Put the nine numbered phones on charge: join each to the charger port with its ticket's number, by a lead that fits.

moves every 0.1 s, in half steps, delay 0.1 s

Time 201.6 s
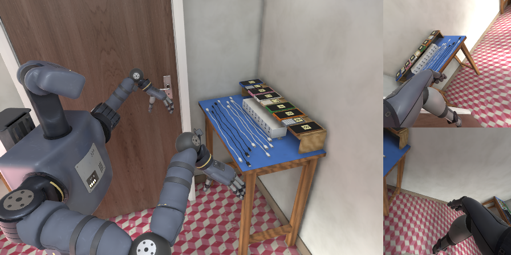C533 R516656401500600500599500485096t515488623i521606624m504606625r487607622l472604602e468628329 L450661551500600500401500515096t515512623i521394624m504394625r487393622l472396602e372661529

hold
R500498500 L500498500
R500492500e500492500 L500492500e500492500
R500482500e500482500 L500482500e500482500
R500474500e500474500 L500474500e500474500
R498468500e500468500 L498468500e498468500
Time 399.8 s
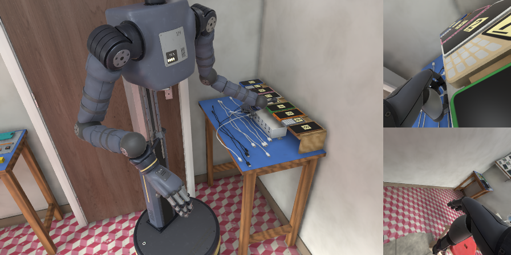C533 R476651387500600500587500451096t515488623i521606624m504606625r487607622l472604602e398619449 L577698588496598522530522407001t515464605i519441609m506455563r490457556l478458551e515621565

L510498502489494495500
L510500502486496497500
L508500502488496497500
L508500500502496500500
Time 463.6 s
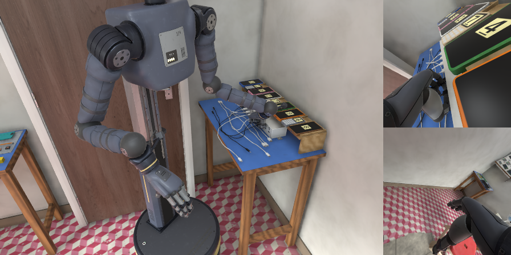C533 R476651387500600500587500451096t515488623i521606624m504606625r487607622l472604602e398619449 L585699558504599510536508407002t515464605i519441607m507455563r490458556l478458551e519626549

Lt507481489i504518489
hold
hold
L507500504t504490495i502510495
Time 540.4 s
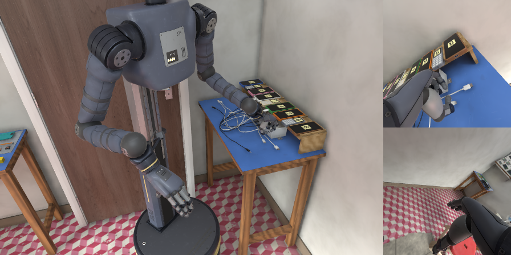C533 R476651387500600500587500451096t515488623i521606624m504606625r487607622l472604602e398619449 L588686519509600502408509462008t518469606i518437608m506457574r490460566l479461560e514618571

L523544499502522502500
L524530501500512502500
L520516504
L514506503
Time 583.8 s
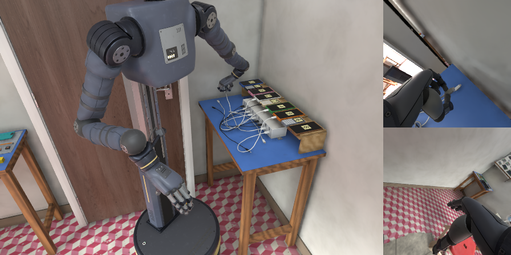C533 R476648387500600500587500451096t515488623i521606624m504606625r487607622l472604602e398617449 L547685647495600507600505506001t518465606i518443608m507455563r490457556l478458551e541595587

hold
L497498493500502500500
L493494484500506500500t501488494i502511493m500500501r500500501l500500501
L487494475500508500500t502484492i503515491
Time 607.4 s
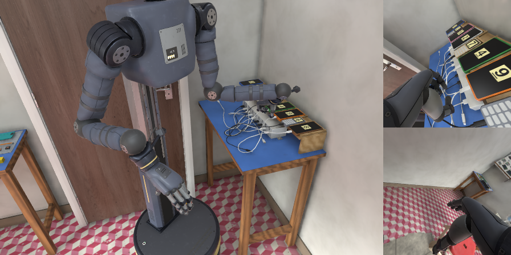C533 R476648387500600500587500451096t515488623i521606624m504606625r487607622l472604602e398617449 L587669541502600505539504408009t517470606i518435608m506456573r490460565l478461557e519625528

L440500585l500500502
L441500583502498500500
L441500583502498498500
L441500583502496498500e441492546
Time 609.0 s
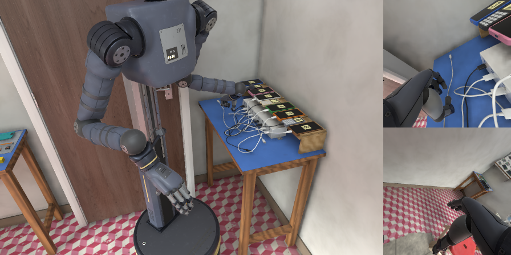C533 R477648387500600500587500451096t515488623i521606624m504606625r487607622l472604602e398617449 L549690595503600509546506411009t517470606i518435608m506456574r490460566l478461560e483618558

L500514502e507496516
L500506500e505496515
L500502500
L500500500
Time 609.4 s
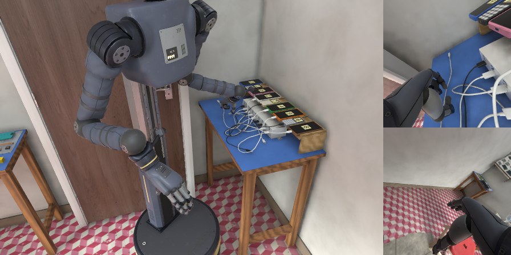C533 R477648387500600500587500451096t515488623i521606624m504606625r487607622l472604602e398617449 L549692595503600509546507411009t517470606i518435608m506456574r490460566l478461560e484618561

hold
hold
L505504503500516500500e497484532
L508508508502532500500e494468564
L506512510502538502500e497458577
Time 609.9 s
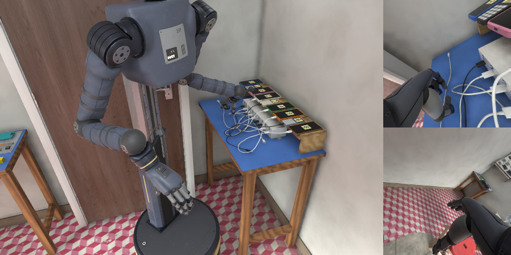C533 R477648387500600500587500451096t515488623i521606624m504606625r487607622l472604602e398617449 L550693595504600509539507408009t517470606i518435608m506456574r490460566l478461560e483614567

L505514507500538500500e501458572
L505514507498538500500e498464555
L503514505498536500500
L503518503500528500500e492492507
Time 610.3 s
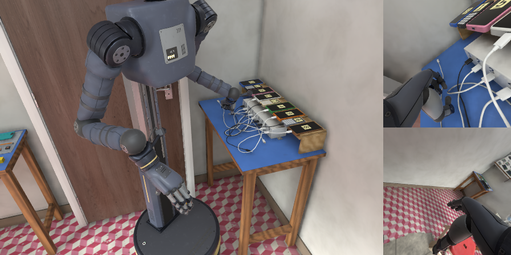C533 R476648387500600500587500451096t515488623i521606624m504606625r487607622l472604602e398617449 L551696597506600508512507401009t517470606i518435608m506456574r490460566l478461560e483607579

L503524503500518500500e499504494
L502524500500510500500
L502520500
L502514500
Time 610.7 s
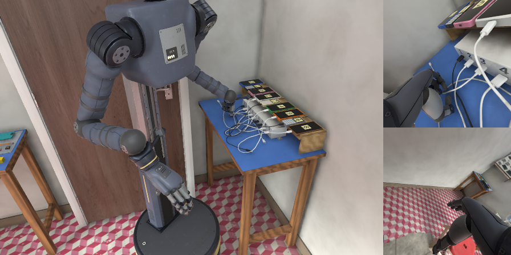C533 R476648387500600500587500451096t515488623i521606624m504606625r487607622l472604602e398617449 L551701597507600507499507400009t517470606i518435608m506456574r490460566l478461560e483608577

hold
L500502500
hold
hold
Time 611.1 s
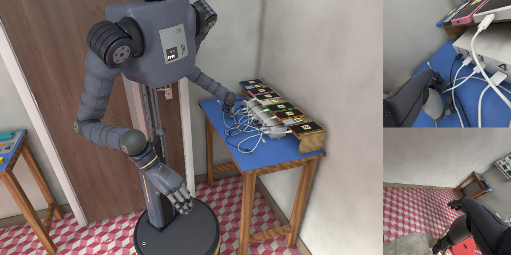C533 R476648387500600500587500451096t515488623i521606624m504606625r487607622l472604602e398617449 L552702598507600507499507400009t517470606i518435608m506456574r490460566l478461560e483609577

hold
Lt501495500i501505500
hold
Lt500496500i500505500
Li500505500
Li501505500
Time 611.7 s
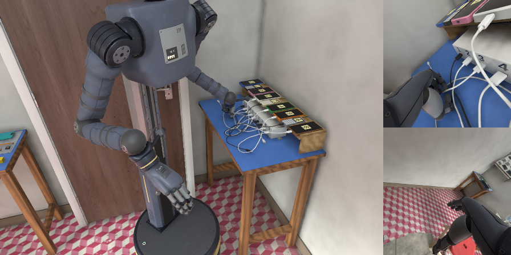C533 R476648387500600500587500451096t515488623i521606624m504606625r487607622l472604602e398617449 L552702598507600507500507400002t518465606i518441608m506456574r490460566l478461560e483609577

Lt500499500i501506500
Lt500497500i500506499
Lt500497500i500504499
Lt500497500
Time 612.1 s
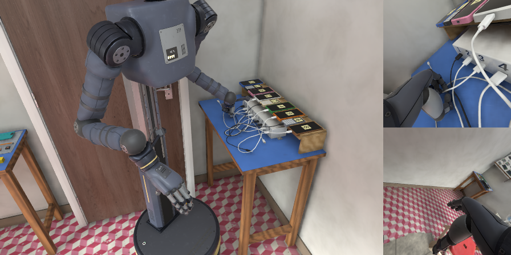C533 R476648387500600500587500451096t515488623i521606624m504606625r487607622l472604602e398617449 L552702598507600507500507400000t517463607i519447608m506456574r490460566l478461560e483609577

Lt500496500
Lt500496500
Lt500498500
Lt501498498i501503498m500500499r500500499l501500499
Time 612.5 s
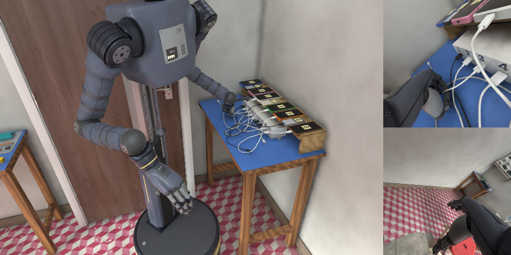C533 R476648387500600500587500451096t515488623i521606624m504606625r487607622l472604602e398617449 L552702598507600507500507400000t517460607i519448608m506456574r490460566l478461560e483609577

Lm500500497r500500497l501499498
Lt500498498m500500497l501500497
L500492502500498500500i500503499m500500497r500500497l500500498
L499482506500496500500m500500497r500500497l500499498
L497472514500490498500r500499498
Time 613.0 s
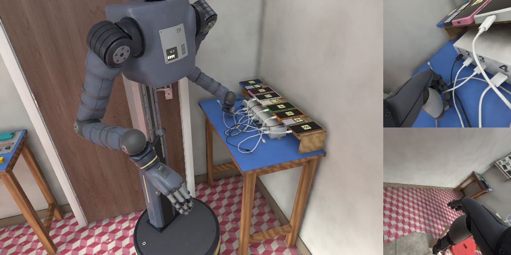C533 R477648387500600500587500451096t515488623i521606624m504606625r487607622l472604602e398617449 L552700598507600507501507400000t517460606i519449607m506456570r490460562l479461556e483608577

L496464526503480495500t501495498i501505498r500499498l500499499
L495462534504472493500t501493496i501507496m500500498r500499498l500499498
L496464538504470493500t501492496m500500497r500500497
L495468540504470491500i501507496r500499497l500499498e500498502
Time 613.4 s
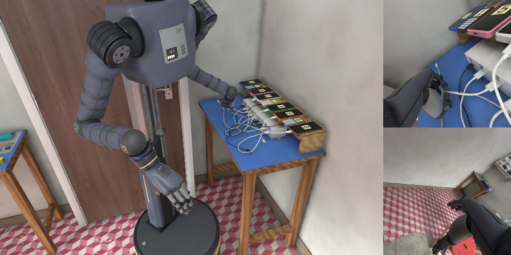C533 R476648387500600500587500451096t515488623i521606624m504606625r487607622l472604602e398617449 L551693605510599511519509402000t517460606i521450607m506456567r490459560l478459554e481607577

L495470542504468491500t501492496m500500497l500499498e503498503
L496468544504468493500r500499498l500499498
L497468542504470493500m500499498
L495470542504472493500r499499498
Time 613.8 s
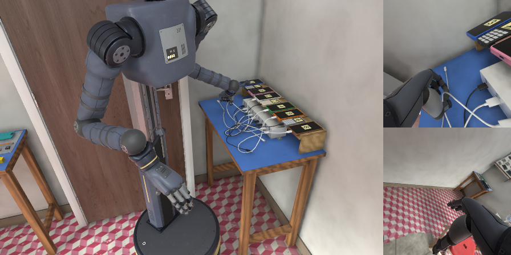C533 R477648387500600500587500451096t515488623i521606624m504606625r487607622l472604602e398617449 L550687612513598515539509408000t516460606i519450608m506456564r490458557l478458552e481607578

L495474540504472493500t502491495m500499499l500500499
L497478534504476493500
L499484524503482495500
L498490516500488498500
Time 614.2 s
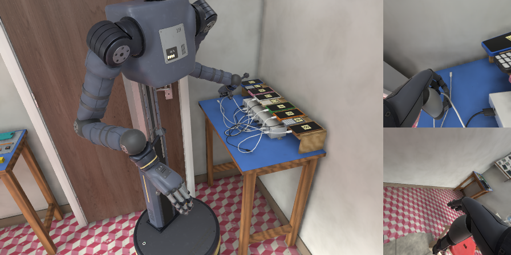C533 R476648387500600500587500451096t515488623i521606624m504606625r487607622l472604602e398617449 L550682620514597520555509417000t516460606i519450608m506455563r489457556l478458551e483608577

L500494508500496498500
L500498502
hold
hold
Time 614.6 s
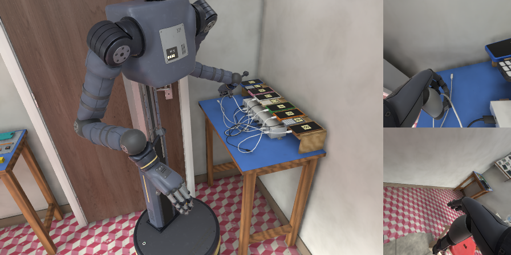C533 R477648387500600500587500451096t515488623i521606624m504606625r487607622l472604602e398617449 L549681622515597521558509419000t516460606i519450608m506455563r489457556l478458551e483608577

hold
hold
hold
hold
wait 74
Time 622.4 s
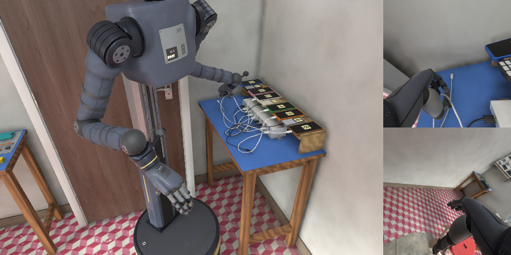C533 R476648387500600500587500451096t515488623i521606624m504606625r487607622l472604602e398617449 L549681622515597521558509419000t516460606i519450608m506455563r489457556l478458551e483608577

hold
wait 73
L494490511505490497500
L487482522508482493500
L484478527510476492500
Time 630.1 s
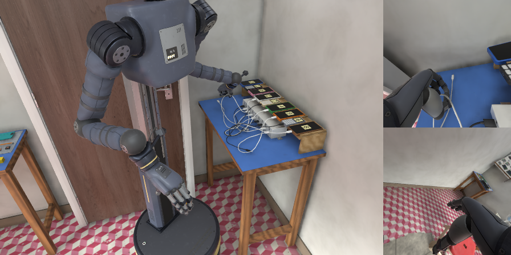C533 R477648387500600500587500451096t515488623i521606624m504606625r487607622l472604602e398617449 L549680623515596524562510422000t516460606i519450608m506455563r489457556l478458551e483608577

L481476529512474490500e498502500
L482476527512476490500
L484478525510480492500
L487484520508482493500
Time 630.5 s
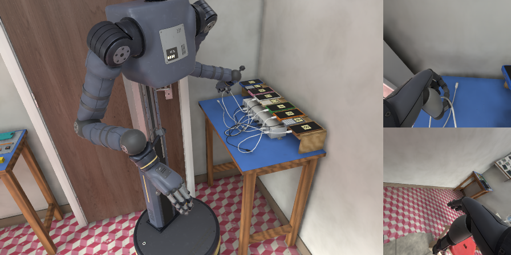C533 R477648387500600500587500451096t515488623i521606624m504606625r487607622l472604602e398617449 L545675629516592534575511435000t516460606i519450608m506455563r489457556l478458551e483609577

L491488514505486495500
L494494507
hold
hold
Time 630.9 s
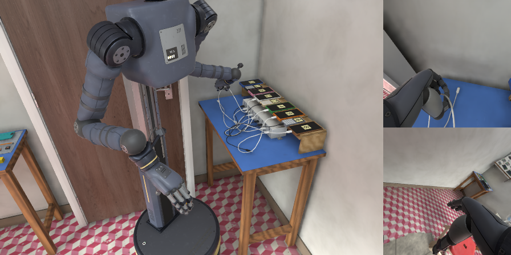C533 R476648387500600500587500451096t515488623i521606624m504606625r487607622l472604602e398617449 L543673632516591538580511441000t516460606i519450608m506455563r489457556l478458551e483609576

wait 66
L500496502500498500500
L492484507502492498500
L485470513507488497500
L476458517509484496500
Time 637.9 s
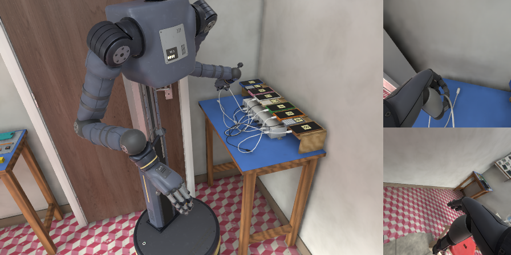C533 R477648387500600500587500451096t515488623i521606624m504606625r487607622l472604602e398617449 L543671633515590540582511444000t516460606i519450608m506455563r489457556l478458551e482609576

L473452521509480496500e489490506
L471450522507478495500e490490508
L472450523507478495500e492492507
L475454519507480495500e493494505
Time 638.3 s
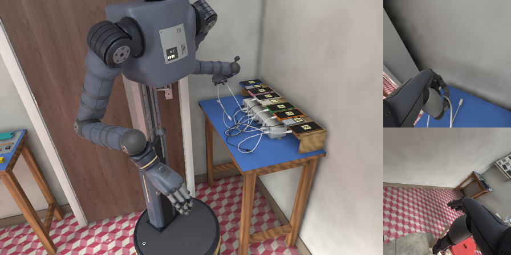C533 R477648387500600500587500451096t515488623i521606624m504606625r487607622l472604602e398617449 L537660638512587547590511457000t516460606i519450608m506455563r489457556l478458551e480607577

L480460516507484495500
L483470513507488497500
L488478510504490499500
L492488507
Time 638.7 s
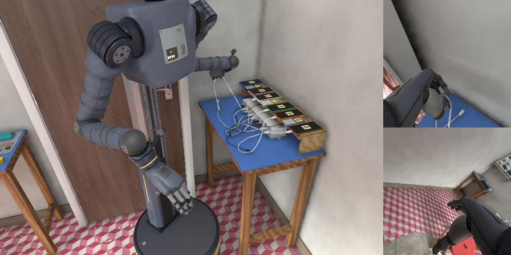C533 R477648387500600500587500451096t515488623i521606624m504606625r487607622l472604602e398617449 L533653641509585552594511467000t516460606i519450608m506455563r489457556l478458551e479607577

L497494503
L498498502
hold
hold
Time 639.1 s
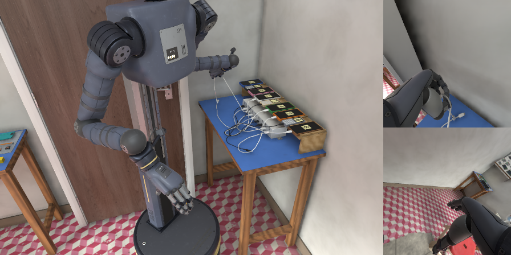C533 R477648387500600500587500451096t515488623i521606624m504606625r487607622l472604602e398617449 L532652641507584553594511469000t516460606i519450608m506455563r489457556l478458551e480607578

hold
hold
hold
hold
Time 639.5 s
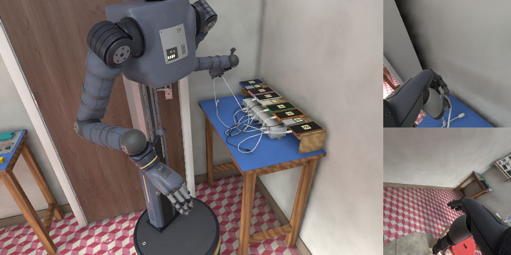C533 R477648387500600500587500451096t515488623i521606624m504606625r487607622l472604602e398617449 L532652641507584553594511469000t516460606i519450608m506455563r489457556l478458551e480607578

hold
hold
hold
hold
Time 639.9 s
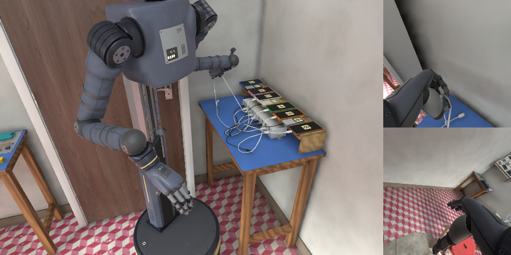C533 R477648387500600500587500451096t515488623i521606624m504606625r487607622l472604602e398617449 L532652641507584553594511469000t516460606i519450608m506455563r489457556l478458551e480607578

hold
hold
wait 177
L492488507502500498500
L485478511
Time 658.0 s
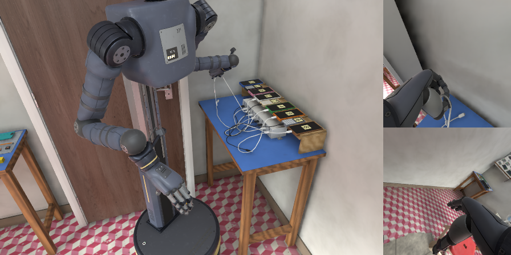C533 R477648387500600500587500451096t515488623i521606624m504606625r487607622l472604602e398617449 L532652641507584553594511469000t516460606i519450608m506455563r489457556l478458551e479606578

L479476510502500498500
L478482505
L482496500498502500500
L489508494496504499500
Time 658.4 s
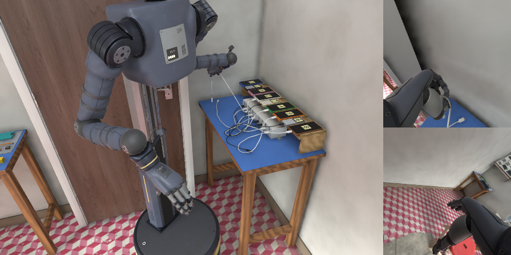C533 R477648387500600500587500451096t515488623i521606624m504606625r487607622l472604602e398617449 L529648642508583555594511469000t515460606i519450608m506455563r489457556l478458551e476605577

L497524487494506501500
L504536480493508503500e495502493
L510550472491512502500e498504491
L514560466491516504500
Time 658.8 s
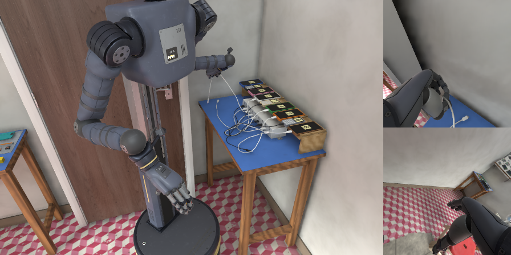C533 R476648387500600500587500451096t515488623i521606624m504606625r487607622l472604602e398617449 L528653640509585551593511465000t516460606i519450608m506455563r489457556l478458551e475605576

L513564460489516506500
L512564456489516506500
L513562452489516504500
L514558448489518504500e501510486
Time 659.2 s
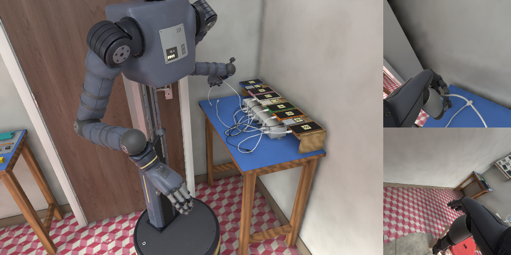C533 R477648387500600500587500451096t515488623i521606624m504606625r487607622l472604602e398617449 L531668630512590543587511453000t516460606i519450608m506455563r489457556l478458551e475609571

L516554444490518506500
L514552444490516506500
L515550442490516506500
L513550439490518506500
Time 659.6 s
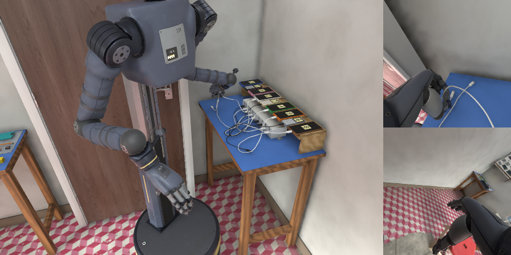C533 R476648387500600500587500451096t515488623i521606624m504606625r487607622l472604602e398617449 L534678620513592536581511443000t516460606i519450608m506455563r489457556l478458551e476610569

L513550439490518506500
L515550442490518506500e511512488
L514550446492516507500e515512489
L513550452492514507500e517512487
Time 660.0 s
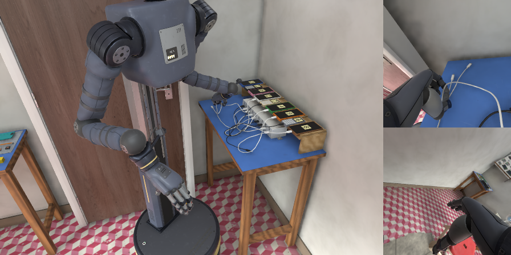C533 R476648387500600500587500451096t515488623i521606624m504606625r487607622l472604602e398617449 L537690605512595527571511431000t516460606i519450608m506455563r489457556l478458551e479614564

L511546459493514505500
L507540469493512505500
L505530479495508503500
L503520488495506503500
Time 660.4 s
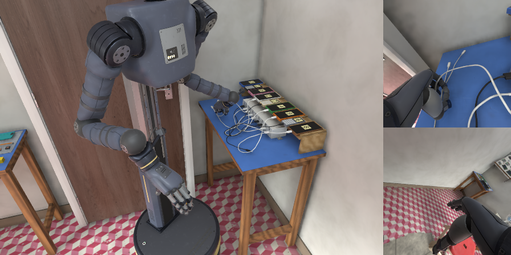C533 R477648387500600500587500451096t515488623i521606624m504606625r487607622l472604602e398617449 L539700597511597521564510424000t516460606i519450608m506455563r489457556l478458551e482616562

L501512494
L501508496
hold
hold
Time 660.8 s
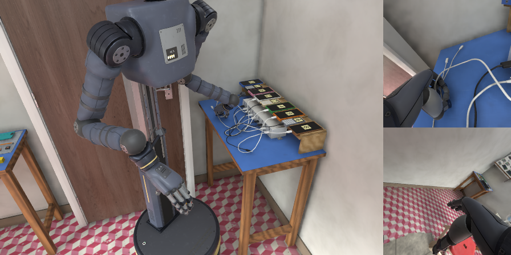C533 R476648387500600500587500451096t515488623i521606624m504606625r487607622l472604602e398617449 L540702596510597520563509423000t516460606i519450608m506455563r489457556l478458551e482617561

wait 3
Lt502497497i500501497m500500502r500501502l501501501
Lt502507500i499489500m500502506r500501504l501502505
Lt501515499i498480500m500500507r500502508
Lt500516501i498481501m500501508r500501505
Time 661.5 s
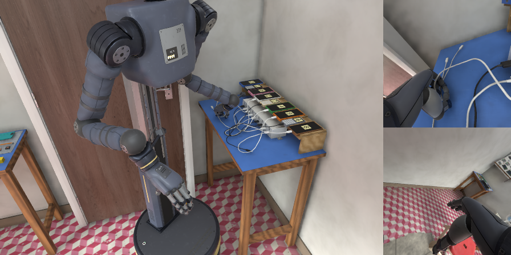C533 R476648387500600500587500451096t515488623i521606624m504606625r487607622l472604602e398617449 L540702596510598520563509423000t517463605i519444607m506456567r490458559l478459554e482617561

Lt499512501l500500502
Li499496500m500501504r500500502l500500502
Lt500502500m500500502
Lr500500502l500500502
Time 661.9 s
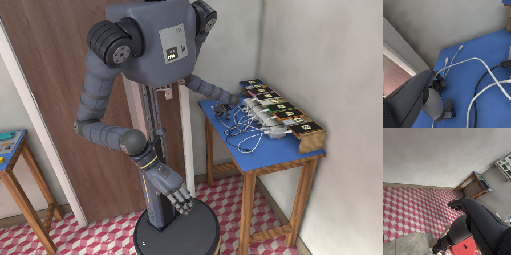C533 R476648387500600500587500451096t515488623i521606624m504606625r487607622l472604602e398617449 L540702596510598520563509423020t516477607i517429608m506457573r490459563l478460557e482617561

Lr500500502
Ll501500501
L500500500498500502500l501501501
L500500502497500505500
L502498502494500507500
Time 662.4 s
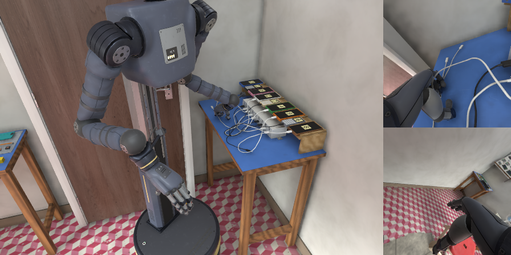C533 R476648387500600500587500451096t515488623i521606624m504606625r487607622l472604602e398617449 L540702596509598519563509422020t517478606i517428608m506457574r490459566l479461559e483617562

L500498502494500507500
L500496502494498507500
L499494504494498509500
L499494504494500507500
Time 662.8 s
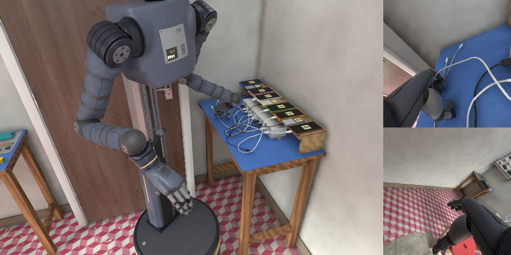C533 R476648387500600500587500451096t515488623i521606624m504606625r487607622l472604602e398617449 L539702596504599515563509423020t517478606i517428608m506457574r490459566l479461559e484617562

L500494502497500505500
L500496500
hold
hold
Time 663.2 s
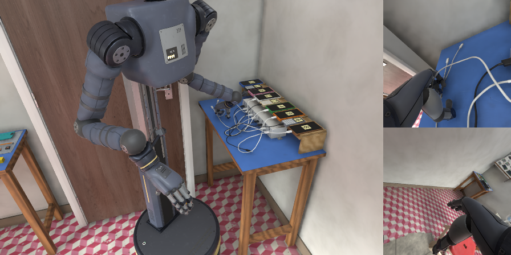C533 R476648387500600500587500451096t515488623i521606624m504606625r487607622l472604602e398617449 L539701596501599513563509423020t517478606i517428608m506457574r490459566l479461559e485617563

L494498501500486500500
L487498501500472500500
L484498500500466500500
L482496498500464500500
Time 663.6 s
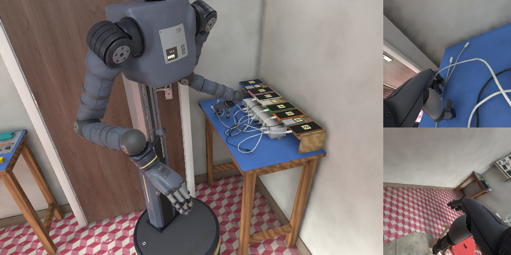C533 R476648387500600500587500451096t515488623i521606624m504606625r487607622l472604602e398617449 L537700597499599513574509433020t517478606i517428608m506457574r490459566l479461559e487618561

L482492498500462500500e510506492
L482490498500462500500
L484486500500464500500
L486482499500466500500
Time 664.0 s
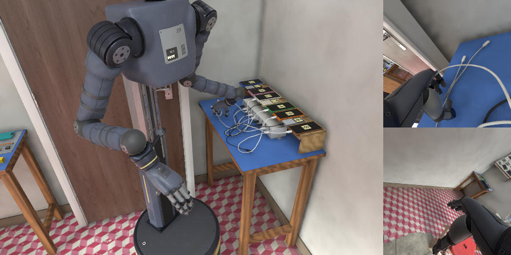C533 R476648387500600500587500451096t515488623i521606624m504606625r487607622l472604602e398617449 L533698596496599512589509456020t517478606i517428608m506457574r490459566l479461559e488620559

L490476500500472500500
L491470502500480500500
L494462507500490500500
L495456513
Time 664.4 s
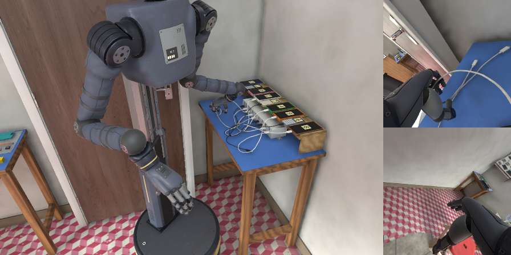C533 R477648387500600500587500451096t515488623i521606624m504606625r487607622l472604602e398617449 L531692597494599511595509470020t517478606i517428608m506457574r490459566l479461559e488620558

L498452520
L501450525500504500500
L502458527500506500500
L503468525e494488525
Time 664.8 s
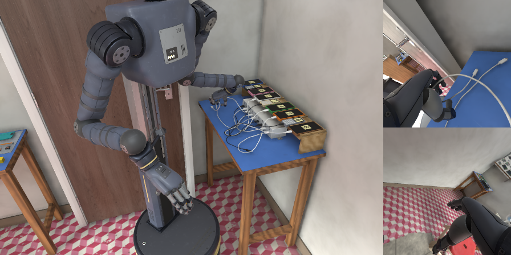C533 R476648387500600500587500451096t515488623i521606624m504606625r487607622l472604602e398617449 L531683601495599511595509469020t517478606i517428608m506457574r490459566l479461559e486618560

L502482517500502500500
L500492508
L500498502
hold
